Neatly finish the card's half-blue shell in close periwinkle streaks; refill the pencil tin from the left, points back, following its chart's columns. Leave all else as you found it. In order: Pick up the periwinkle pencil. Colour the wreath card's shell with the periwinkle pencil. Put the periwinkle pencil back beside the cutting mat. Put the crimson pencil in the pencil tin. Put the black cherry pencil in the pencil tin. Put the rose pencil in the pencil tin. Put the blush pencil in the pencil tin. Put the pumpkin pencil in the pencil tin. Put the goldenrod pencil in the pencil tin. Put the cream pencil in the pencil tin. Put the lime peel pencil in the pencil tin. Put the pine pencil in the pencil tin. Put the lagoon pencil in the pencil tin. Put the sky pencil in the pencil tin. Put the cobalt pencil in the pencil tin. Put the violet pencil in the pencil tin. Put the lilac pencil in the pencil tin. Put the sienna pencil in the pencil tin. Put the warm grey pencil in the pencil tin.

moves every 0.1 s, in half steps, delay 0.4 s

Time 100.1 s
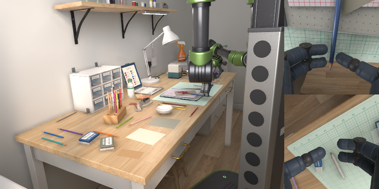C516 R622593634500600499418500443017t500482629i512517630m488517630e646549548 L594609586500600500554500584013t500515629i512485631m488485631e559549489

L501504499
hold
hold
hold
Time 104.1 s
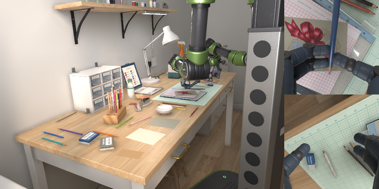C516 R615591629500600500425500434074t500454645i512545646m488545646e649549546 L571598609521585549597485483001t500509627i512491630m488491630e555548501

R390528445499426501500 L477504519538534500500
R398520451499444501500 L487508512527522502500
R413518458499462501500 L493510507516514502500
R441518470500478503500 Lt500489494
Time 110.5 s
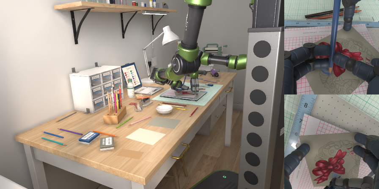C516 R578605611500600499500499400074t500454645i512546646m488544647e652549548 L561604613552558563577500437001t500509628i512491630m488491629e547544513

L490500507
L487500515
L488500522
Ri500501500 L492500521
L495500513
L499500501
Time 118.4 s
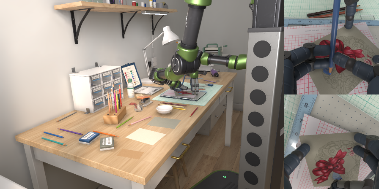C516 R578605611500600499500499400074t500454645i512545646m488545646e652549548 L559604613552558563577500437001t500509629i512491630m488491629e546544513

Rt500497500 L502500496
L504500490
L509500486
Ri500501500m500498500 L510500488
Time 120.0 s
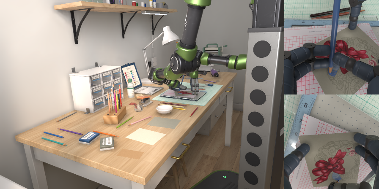C516 R578605611500600499500499400074t500454646i512545647m488546647e652549548 L557604614552558563577500436001t500509628i512491630m488491630e545543515

L507500490
hold
Rm500502500
hold
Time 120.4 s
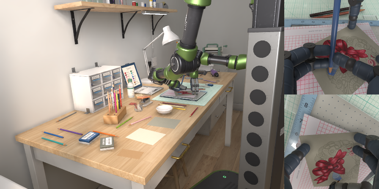C516 R578605611500600500500500400073t500454646i512545647m488543646e652549549 L558604613552558563577500437001t500509628i512491630m488491630e546544513

Rt500498500
hold
Ri500503500
hold
L499500501
Rt500498500 L494500506
L493500510
L493500513
L494500511
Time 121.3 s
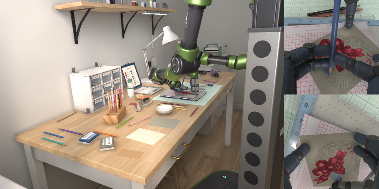C516 R578605611500600500500500400074t500454646i512545647m488545646e652549549 L558604612552558563577500437001t500509628i512491630m488491630e546544512

L496500504
L502500496
L507500487
Rm500501501 L510500485
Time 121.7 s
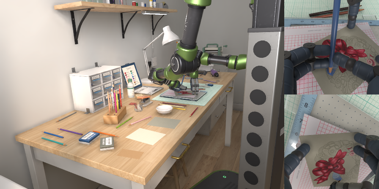C516 R578605611500600499500499400074t500454645i512545646m488545646e652549549 L557604614552558563577500436001t500509628i512491630m488491630e545543515

hold
L500500497
L494500508
L491500511
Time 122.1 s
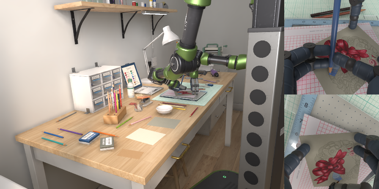C516 R578605611500600499500499400074t500454645i512545646m488545646e652549548 L557604613552558563577500437001t500509628i512491630m488491630e546544513

hold
L499500499
L506500492
L507500487
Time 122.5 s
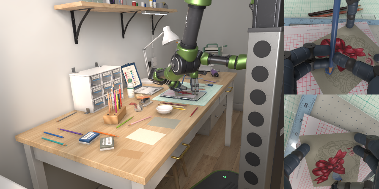C516 R578605611500600499500499400074t500454645i512545647m488545647e652549548 L557604613552558563577500436001t500509628i512491630m488491630e546543514

hold
L500500497
Rm500502500 L497500506
L494500508
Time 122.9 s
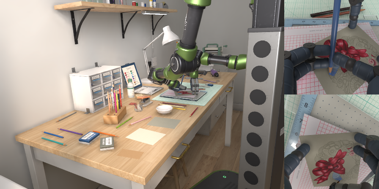C516 R578605611500600499500499400074t500454645i512545647m488545647e652549548 L557604613552558563577500437001t500509628i512491630m488491630e546544513

hold
L499500499
L506500492
Ri500502500 L506500489
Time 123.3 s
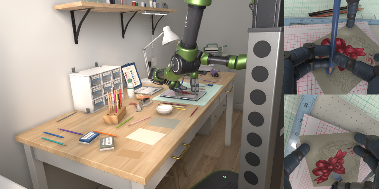C516 R578605611500600499500499400074t500454645i512545647m488545647e652549548 L557604613552558563577500436001t500509628i512491630m488491630e546543514

L506500492
L501500499
L497500506
L494500508
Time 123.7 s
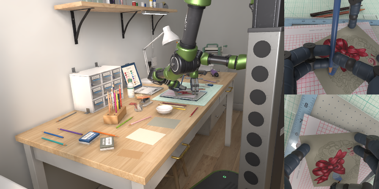C516 R578605611500600499500499400074t500454645i512545647m488545647e652549548 L557604613552558563577500437001t500509628i512491630m488491630e546544513

Rt500497501 L496500504
Ri500501501 L499500499
L503500492
Rt500497500 L504500490
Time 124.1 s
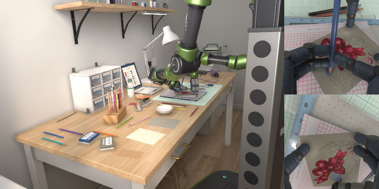C516 R578605611500600499500499400074t500454645i512545646m488545646e652549548 L557604613552558563577500436001t500509628i512491630m488491630e546544513

hold
L501500499
L498500504
Ri500502500
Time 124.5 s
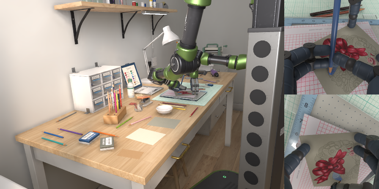C516 R578605611500600500500500400074t500454646i512545647m488545647e652549548 L557604612552558563577500437001t500509628i512491630m488491630e546544513

Rt500498500 L497500503
L499500499
L502500496
L503500494
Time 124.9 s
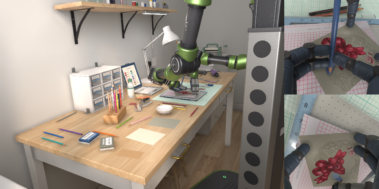C516 R578605611500600499500499400075t500454646i512545647m488545647e652549549 L557604612552558563577500436001t500509628i512491630m488491630e546544513

hold
L501500499
L499500501
hold
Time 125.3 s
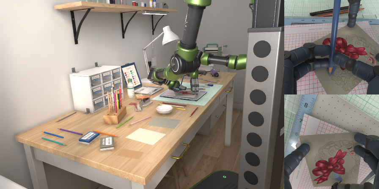C516 R578605611500600499500499400075t500454645i512545647m488546647e652549549 L557604612552558563577500437001t500509628i512491630m488491630e546544513

hold
Rm500500501
L502500496
hold
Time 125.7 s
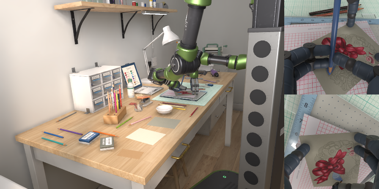C516 R578605611500600499500499400075t500454645i512545647m488546647e652549548 L557604612552558563577500436001t500509628i512491630m488491630e546544513

hold
Rm500499500
Rm500499500 L500500500
hold
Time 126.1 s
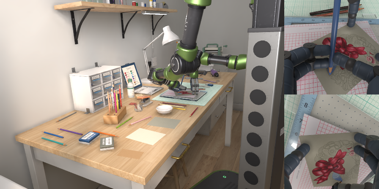C516 R578605611500600499500499400075t500454645i512545647m488545647e652549548 L557604612552558563577500436001t500509628i512491630m488491630e546544513

hold
L500498500
L500492500
L507488507t500488492i500511493m500511493
L518486519
L525486529
L526486530
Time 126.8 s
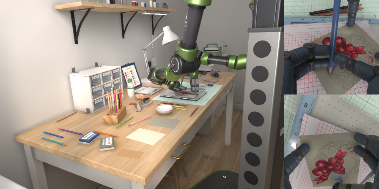C516 R578605611500600499500499400075t500454645i512545647m488545647e652549548 L557603612552558563577500437001t500509628i512491630m488491630e546544513

L522490523
Rm500499500
hold
L501498501
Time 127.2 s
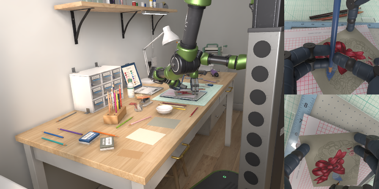C516 R578605611500600499500499400075t500454645i512545647m488545647e652549548 L559601615552558563577500436001t500509628i512491629m488491630e546543515

Rt500499501
hold
hold
hold
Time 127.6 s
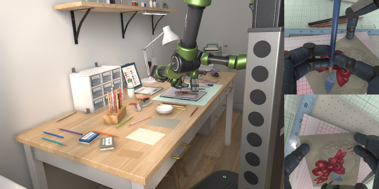C516 R578605611500600499500499400074t500454645i512545647m488545647e652549548 L561600618552558563577500437001t500509628i512491629m488491630e546543516

L482506478
L467512460
Rt500498500 L467516460
L481514474
L495508491
hold
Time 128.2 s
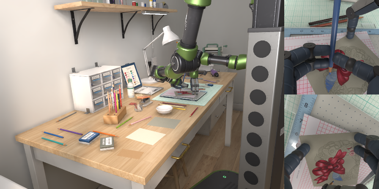C516 R578605611500600500500500400074t500454646i512545647m488546647e652549548 L559601615552558563577500436001t500509628i512491629m488491630e546543514

Rt500499500 L500504500
Rm500498500 L500504500
hold
hold
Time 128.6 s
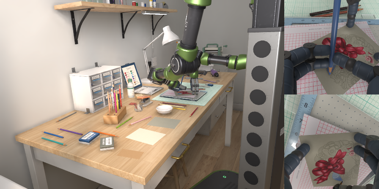C516 R578605611500600500500500400074t500454646i512545646m488545647e652549548 L557603612552558563577500436001t500509628i512491629m488491630e546544512

hold
Rt500499500 L501500499
hold
Ri500502501
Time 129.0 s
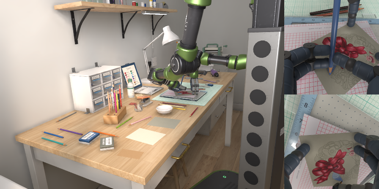C516 R578605611500600499500499400074t500454646i512545646m488545646e652549548 L556604612552558563577500436001t500509628i512491629m488491629e546544513

L501500501
L501500504
L503500506
L503500506
L501500504
L501500504
L501500504
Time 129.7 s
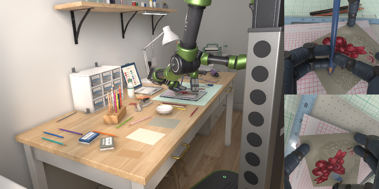C516 R578605611500600499500499400074t500454645i512545647m488545646e652549549 L557604612552558563577500437001t500509628i512491629m488491629e545544513

L503500506
L503500506
L503500506
L504500504
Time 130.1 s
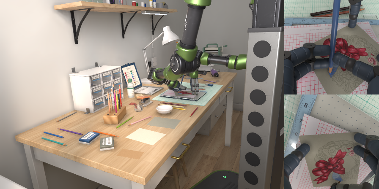C516 R578605611500600499500499400074t500454645i512545647m488545646e652549549 L557604613552558563577500437001t500509628i512491629m488491629e545543514

L504500504
L503500506
Ri500502500
L503500506
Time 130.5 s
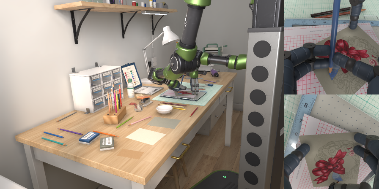C516 R578605611500600499500499400074t500454645i512545647m488545646e652549549 L557604614552558563577500436001t500509628i512491629m488491629e545543515

hold
L504500504
L504500504
Rt500500501 L504500504
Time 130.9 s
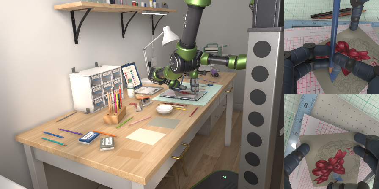C516 R578605611500600499500499400074t500454645i512545647m488545646e652549549 L557604615552558563577500437001t500509628i512491629m488491629e545543516

Ri500503500 L504500504
L504500504
L506500503
Rm500498501
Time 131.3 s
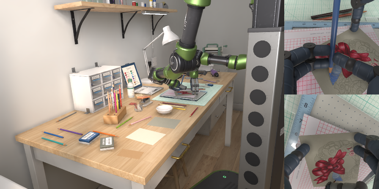C516 R578605611500600499500499400074t500454645i512545647m488545646e652549548 L558604616552558563577500437001t500509628i512491629m488491629e545542517

L504500502
hold
L501498499
Ri500499500 L500494500
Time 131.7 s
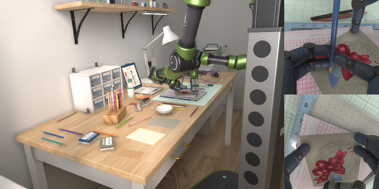C516 R578605611500600500500500400074t500454646i512545646m488545646e652549548 L559604617552558563577500436001t500509628i512491629m488491629e545542517

L500490500
Rt500499500i500498500 L501486499
L506486500
L511488500
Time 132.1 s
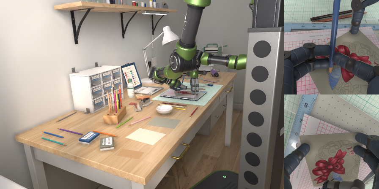C516 R578605611500600500500500400075t500454646i512547647m488545647e652549548 L559604617552558563577500436001t500509628i512491629m488491629e545542517

L514490503
L514492503
Rm500499500
hold
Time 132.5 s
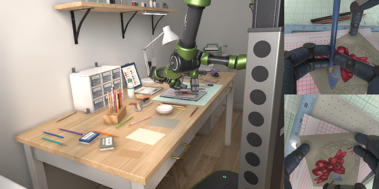C516 R578605611500600499500499400075t500454646i512546647m488545647e652549548 L559602617552558563577500437001t500509628i512491629m488491629e546543516

hold
hold
R503506497t500500499i500499500
R503500497
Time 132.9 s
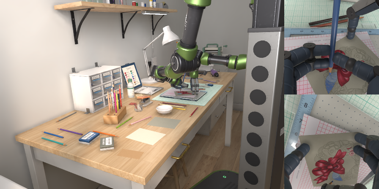C516 R578605611500600499500499400075t500454646i512546647m488545647e652549548 L561601618552558563577500437001t500509628i512491629m488491629e546543516

R503488497
R504476499t500505496i500495497m500495495
R504470496t500514485i500488486m500488485
R509474495501502501500t500513486i500488485m500489485
R520484489500508506500t500511490i500490489m500490490 L499492496497500500500
